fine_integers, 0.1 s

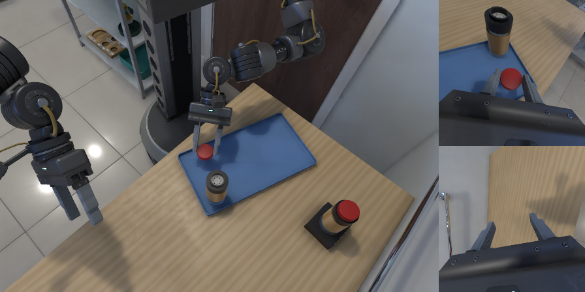R 536 -543 222, 73 -11 -68, -64 -47 -61, 73. L 470 -228 64, 56 -53 -63, -69 -72 0, 45. Base. Camera 795 -454 776, -38 32 -87, 57 82 5
53586,-54258,22218,-22063,14008,-10518,7322,47029,-22838,6412,23955,-9604,11437,4473,0,0,0

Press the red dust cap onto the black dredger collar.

53600,-54300,22192,-22062,14013,-10518,7322,47839,-22909,11488,22762,-11098,10871,2867,2,1,1
